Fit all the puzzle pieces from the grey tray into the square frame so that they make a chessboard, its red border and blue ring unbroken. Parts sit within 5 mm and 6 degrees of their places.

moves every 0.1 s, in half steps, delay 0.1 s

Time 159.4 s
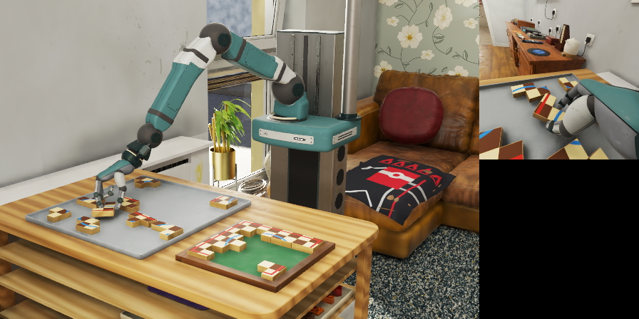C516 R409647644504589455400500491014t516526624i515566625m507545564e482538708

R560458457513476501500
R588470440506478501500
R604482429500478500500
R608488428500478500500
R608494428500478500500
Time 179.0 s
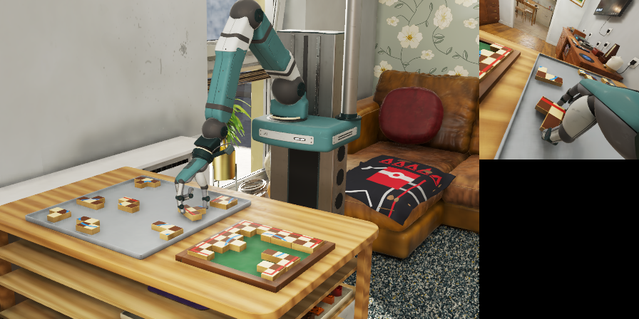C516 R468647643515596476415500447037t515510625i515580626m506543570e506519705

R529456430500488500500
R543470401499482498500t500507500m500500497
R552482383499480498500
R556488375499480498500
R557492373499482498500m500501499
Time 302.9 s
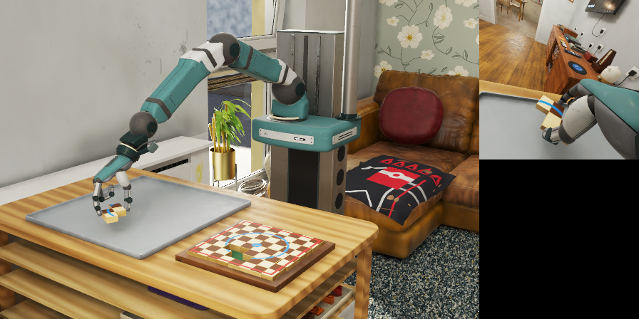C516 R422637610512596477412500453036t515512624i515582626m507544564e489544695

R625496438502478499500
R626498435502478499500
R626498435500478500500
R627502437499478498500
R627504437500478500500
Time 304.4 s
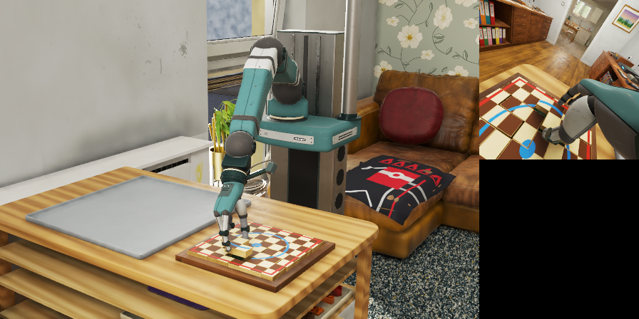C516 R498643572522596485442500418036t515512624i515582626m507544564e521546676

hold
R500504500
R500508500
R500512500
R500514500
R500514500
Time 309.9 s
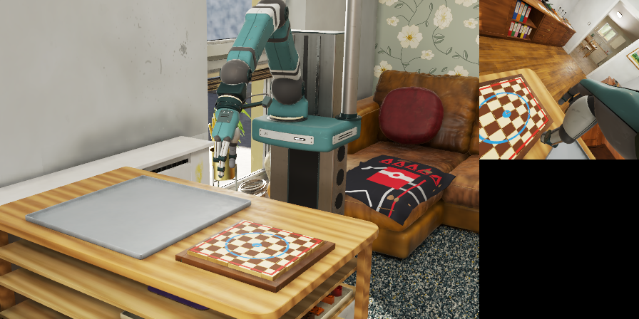C516 R493603590500600500469500405044t515506625i515587626m506544574e524519696

done
